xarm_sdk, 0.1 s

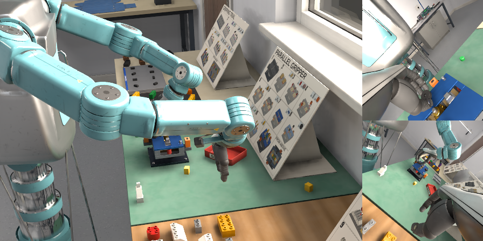R 523 -320 133, 0 0 -100, 2 100 0, 18, tips 15 24 124, 15 70 126, 6 43 74. L 388 32 88, -5 0 -100, 99 -13 -5, 17, tips 17 -32 124, 24 -64 125, 6 -64 125. Base. Camera 305 -1354 773, 11 90 -42, 99 -15 -6
right.set_servo_cartesian([523.4, -319.5, 133.4, -179.9, -0.2, 179.0])
right.set_gripper_position(162)
right.move_thumb(14.9, 23.5, 123.9)
right.move_index(15.1, 70.1, 125.6)
right.move_middle(6.1, 43.4, 74.3)
left.set_servo_cartesian([387.9, 32.4, 87.9, -177.0, 0.4, 82.4])
left.set_gripper_position(155)
left.move_thumb(16.8, -31.5, 123.7)
left.move_index(24.1, -64.3, 125.0)
left.move_middle(5.6, -63.7, 125.1)
base.move(0.0, 0.0, 0.0)

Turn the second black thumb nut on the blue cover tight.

right.set_servo_cartesian([523.5, -319.2, 133.0, -180.0, -0.2, 179.0])
right.set_gripper_position(160)
right.move_thumb(15.1, 23.3, 124.0)
right.move_index(15.0, 69.9, 125.6)
right.move_middle(5.7, 43.5, 73.8)
left.set_servo_cartesian([386.8, 31.9, 87.7, -177.0, 0.0, 79.4])
left.set_gripper_position(24)
left.move_thumb(15.7, -48.0, 117.9)
left.move_index(22.3, -56.2, 123.1)
left.move_middle(5.5, -55.5, 122.0)
